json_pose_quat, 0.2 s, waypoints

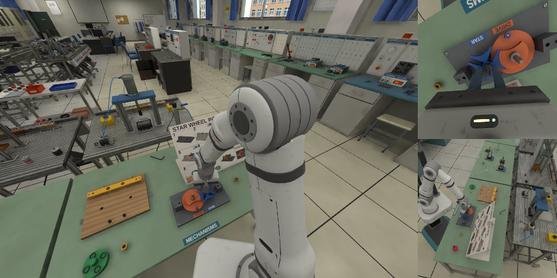R 366 224 77, -1 1 -100, -25 97 1, 24. Base. Camera 8 162 715, 75 10 -65, 13 -99 0
{"arm": {"position": [0.366, 0.224, 0.077], "rotation": [0.003, 0.128, -0.992, -0.003], "gripper": 0.024}, "base": [0.000, 0.000, 0.000]}

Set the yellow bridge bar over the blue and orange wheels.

{"arm": {"position": [0.365, 0.226, 0.104], "gripper": 0.044}}
